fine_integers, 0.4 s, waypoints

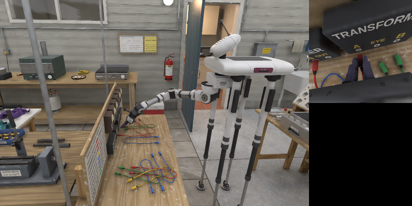R 940 -102 71, 65 -1 -76, -4 -100 -2, 13. Base. Camera 806 1383 889, -9 -92 -37, -100 9 1
94017,-10225,7071,-29384,709,-10825,1267,0,0,0

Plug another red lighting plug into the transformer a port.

95826,-10229,6929,-29352,682,-10867,31,-4,-3,-2
